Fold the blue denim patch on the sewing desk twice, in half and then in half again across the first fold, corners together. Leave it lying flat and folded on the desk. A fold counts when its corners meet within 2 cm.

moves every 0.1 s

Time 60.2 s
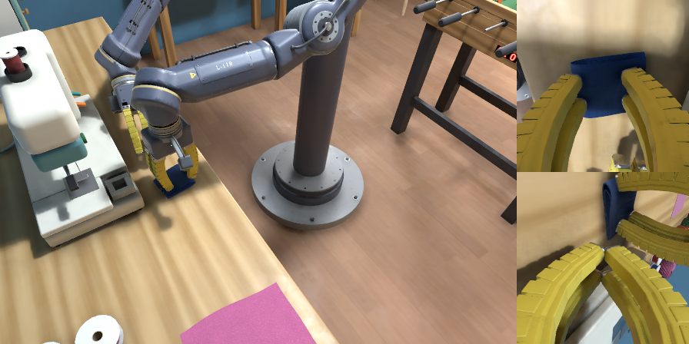C549 R433662408529563428523422441000e432611534 L452668394500600500421499439039e527599436

L497481497
L492477495
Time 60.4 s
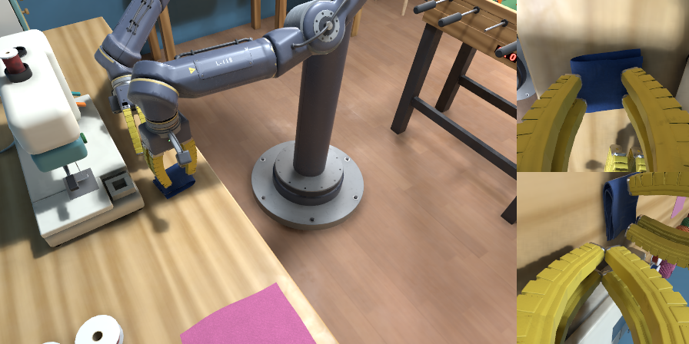C549 R433662408529563428523422441000e432611534 L451663393500600500421499439040e527598435

L491480494
L493487495
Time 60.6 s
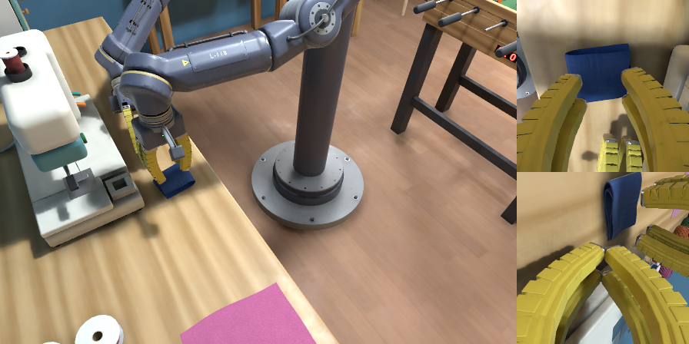C549 R433662408529563428523422441000e432611534 L449659392500600500420500439040e524595435

L497494497
L499498499
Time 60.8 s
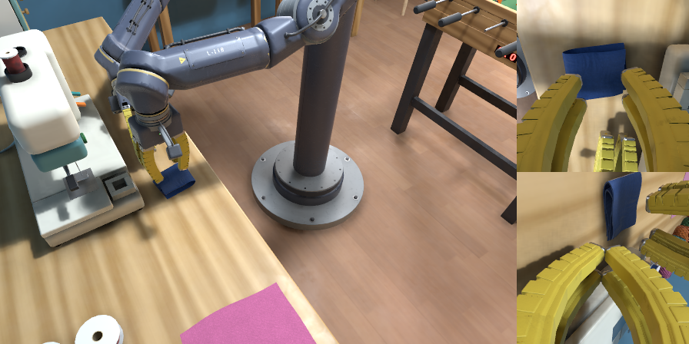C549 R433662408529563428523422441000e432611534 L448658392500600500421500439040e523593434

hold
hold
R501491501500500500540 L501489501500500500514
